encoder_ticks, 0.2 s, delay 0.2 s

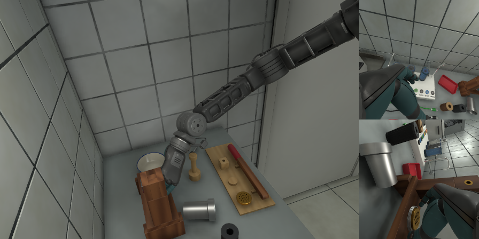R joints 39 39 -50 70 75 -27 -83, 702 -266 103, 67 -18 -72, 27 96 1, 41, tips 15 8 124, 15 86 125, 6 44 74, -10 40 66. L joints 34 50 -13 114 69 -90 71, 526 250 382, -10 -67 -74, -88 -29 38, 96, tips 15 12 123, 21 -106 124, 4 -106 125, -13 -107 122. Torso joints 534. Base. Camera 713 205 648, -19 -81 -55, -95 29 -10
2495,2492,1476,2847,2905,1742,1102,41,15,8,124,15,86,125,6,44,74,-10,40,66,2430,2618,1900,3340,2838,1019,2856,96,15,12,123,21,-106,124,4,-106,125,-13,-107,122,534,0,0,2048

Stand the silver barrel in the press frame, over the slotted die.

2441,2561,1477,2986,2868,1720,1289,44,15,7,124,15,87,125,6,44,74,-10,40,66,2431,2618,1900,3339,2838,1018,2855,96,15,12,123,21,-106,124,4,-106,125,-13,-107,122,534,0,0,2048
